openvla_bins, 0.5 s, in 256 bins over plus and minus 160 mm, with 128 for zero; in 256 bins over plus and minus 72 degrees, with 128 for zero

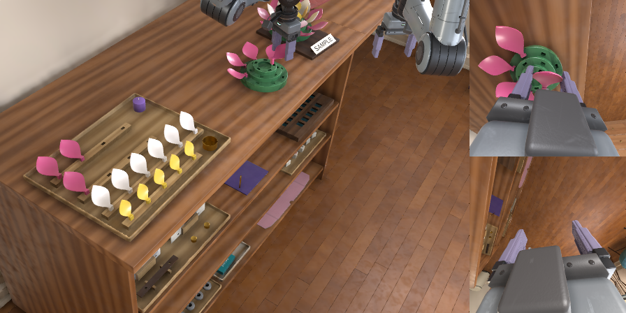R 480 -321 1688, -6 72 69, 99 -5 14, 94. L 155 -340 1783, -2 71 70, 56 59 -58, 56. Base. Camera 1071, 6 -73 -69

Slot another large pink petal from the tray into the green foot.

128 128 128 128 128 128 255 157 129 169 128 139 138 128 128 128 128
